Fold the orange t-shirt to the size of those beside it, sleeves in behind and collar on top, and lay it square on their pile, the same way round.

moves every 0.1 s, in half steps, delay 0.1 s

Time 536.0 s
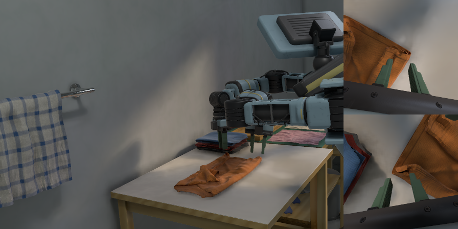C511 R548624666502600492521491403037e617557701 L581624645488599504595512471034e551566574

R498524499497500501500 L500524500500500500500
R498528499497500501500 L500526500
R498528499496500499500 L502526501
R498524499 L502522501
R499518497 L500518500
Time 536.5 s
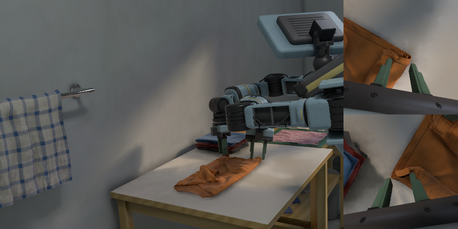C511 R547630666502599489521489403037e616561701 L581630645488599503595512472037e552570574

R498510499 L500510500
hold
L500500500
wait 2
R500502500 L500502500
R501504498 L500504500
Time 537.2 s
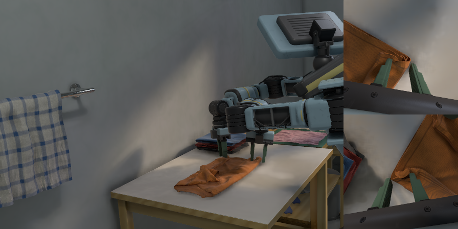C511 R547633666502599488521488403037e616563700 L581633645488599503595512472037e552571574

R501506498
L499504502
R500504500
R500506500 L500504500
R500506500 L500504500
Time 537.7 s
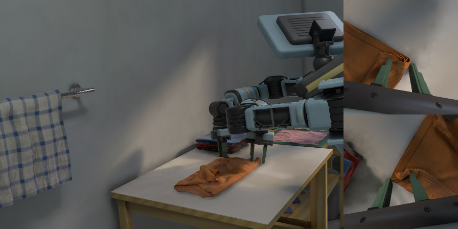C511 R547634666502599488521488403037e616563700 L581633645488599503595512472037e552572574

R500504500500500500496 L498504499500500500496
R499504497
R501506496500500500495 L497502501500500500494
R501504496 L496502502
R501504496500500500495 L496502502500500500495
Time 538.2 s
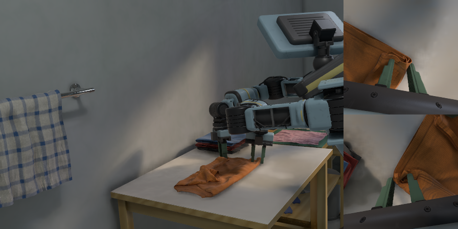C511 R547635665502599488521488403028e616564700 L580634645488599504595512472028e552572574

R502504494 L496504502
R501504496500500500495 L497504501500500500495
R501504496 L497502501
R502504497500500500495 L497504501499500497494
R501504496 L497504501
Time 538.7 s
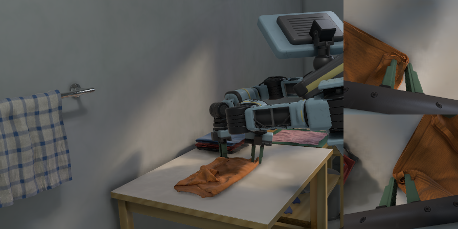C511 R547635664502599488521488403014e616564700 L579634646488599504595513472015e552572574

R501504496500500500496 L497504501500500500496
L496504502
R502506497500500500497 L497504501500500500497
R502504497 L497504501
R501504498500500500497 L497504501500500500497
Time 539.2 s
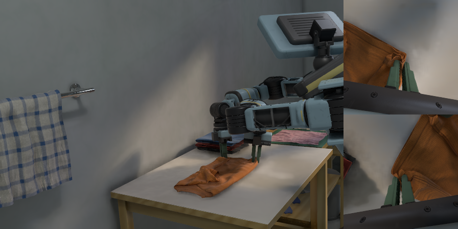C511 R548635663502599488522488403006e616564700 L579634646488599504595513472008e552572574

R499504497
L499504502
hold
hold
R500506500500500500504
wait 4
R500498500499504497500 L499496502501496498500
R500488500501508496500 L499488502503492499500
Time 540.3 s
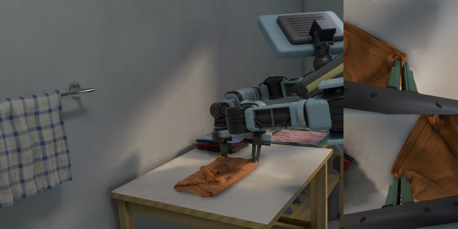C511 R548635662502599488522488403004e616564700 L578634646488599504595513472006e552572574

R500480500502510497500 L500482500504488501500
R500476500502512497500 L501476498506484502500
R500474500502512497500 L498472499506482502500
R500470500503512495500 L497472501507482500500
R500468500502514494500 L500472500509482501500
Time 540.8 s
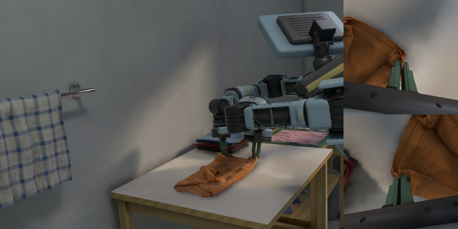C511 R548630662504599489512489401003e615562700 L578628646487599506598514484006e551570573

R500468500502516494500 L500468500508480503500
R498466499502516494500 L500466500508478503500
R499464497503516495500 L498466499509478501500
R499464497503516495500e495472494 L499464497509478501500
R500464500503518492500 L499462497509476501500
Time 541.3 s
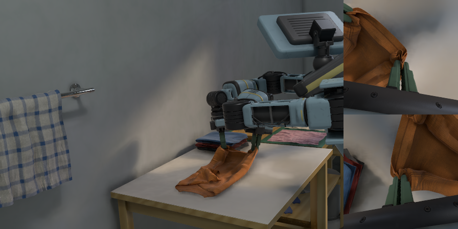C511 R548620662508599491496491400003e613556698 L578619646483598512598516506006e549566571

R500462500503518492500 L498462499508476503500
R500464500503518495500 L497462498509476501500
R499464497502518497500 L498462499509474501500e497478498
R498462496502520497500 L498462499508472498500e498478499
R497462498502520497500 L499462497507472497500
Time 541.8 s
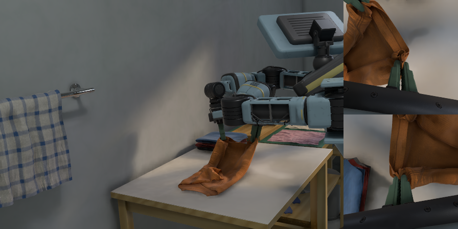C511 R548611662511599492481494402003e612552697 L577610645479597515595516527006e548562570

R498464499502520497500 L496462495508470496500
R498466499503520499500 L496464495509472497500
R498466496503520499500 L496464495508472498500
R498468496501518498500 L496464495507474497500
R498468496501518498500 L498466496507474497500
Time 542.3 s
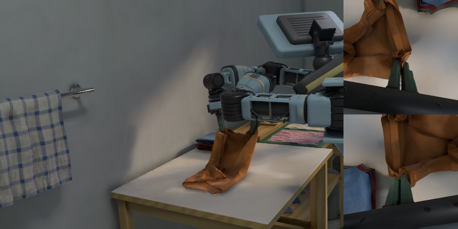C511 R547601661512599492462497407003e612547696 L577600644477596517585511552006e548558570

R499470497501516498500 L496468495507476497500
R498472496501516498500e498478492 L496470495507478497500e499468494
R497474498503514499500 L496472495506480499500e497456491
R497476498503514499500 L496474495506480499500e501464496
R499480497501512498500 L498478496504482498500
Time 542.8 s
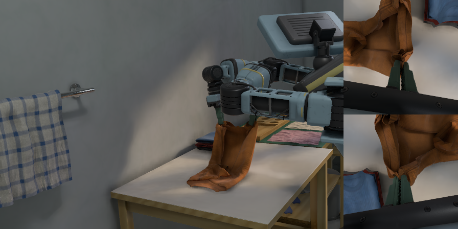C511 R546593660511599492448499415003e612541694 L576590642475595518570505571006e547550568

R499484497501510498500 L497482498504486498500
R498492499 L498490499
hold
L500500500500498500500
hold
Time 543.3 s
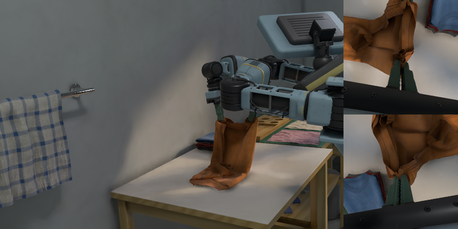C511 R546590660512599492443500418003e611540693 L575587642475595518564502577006e547549568

L500500500500500500500
hold
hold
B501504500
B502510500
B503518499
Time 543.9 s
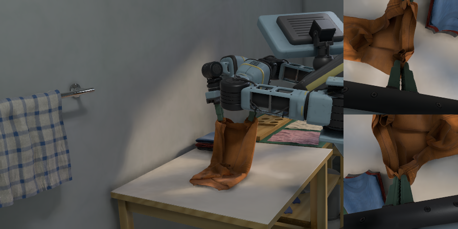C511 R545590659511599491443499418003e610540692 L574587641475595518564503577006e546549566

B503524499
B504529499
B505532500
L500500500 B506534499
B506533499
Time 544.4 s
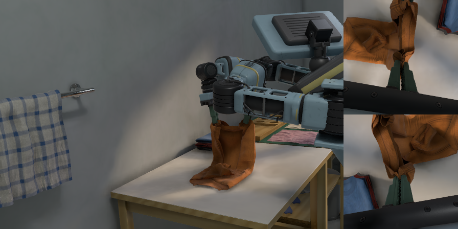C511 R538590647512599492443500418003e604540682 L567587629475595518564502577006e539549557

B505530499
B504526500
B503520499
B502514499
hold
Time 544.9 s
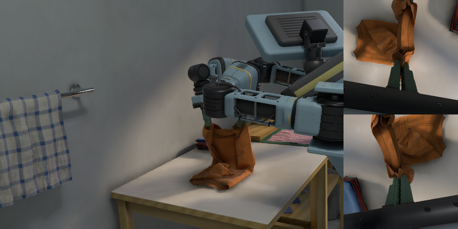C511 R530590635512599492443500418003e596540669 L559587617475595519564502576006e531549544

hold
hold
hold
hold
hold
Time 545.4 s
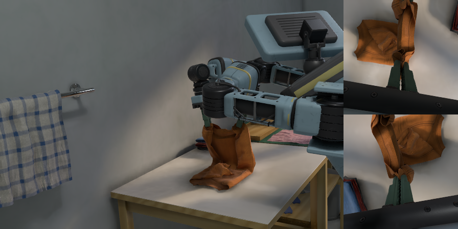C511 R530590635512599492443500418003e595540668 L559587617475595518564502576006e530549543

hold
hold
hold
R497504493501504498500 L497506493503494499500
R495510489501510498500 L495512487505486496500
R494516484502512497500 L492516480506482495500
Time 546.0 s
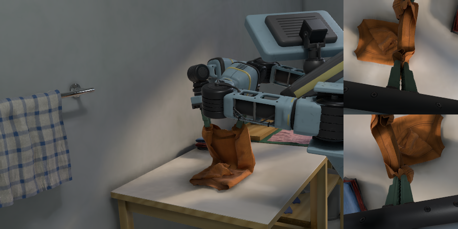C511 R529591634512599492440501420003e594540667 L558588616475595519561500579005e529550542

R491518482503514495500 L490516479508478496500
R490520479503516495500 L491520477511476495500
R490520479503518495500 L490522476511474495500
R490520476505520496500 L489522473510474492500
R490520476505520496500 L489522473510474492500
